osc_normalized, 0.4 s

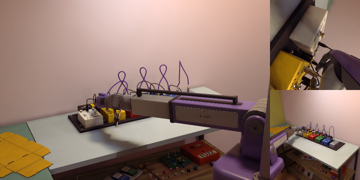R 883 -38 90, 41 -83 -38, 89 45 -3, 6, tips 17 30 105, 18 66 105, 6 35 84, -8 30 74, -18 31 67. Base. Camera -371 1192 797, 61 -71 -34, -76 -65 -2

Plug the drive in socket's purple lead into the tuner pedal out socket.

[-0.039, 0.070, 0.061, 0.006, 0.005, 0.000, 0.78, 0.003, 0.006, -0.009, 0.000, -0.009, -0.001, 0.002, 0.003, 0.011, 0.001, 0.009, 0.029, 0.000, 0.000, 0.000, 0.000, 0.000, 0.000]
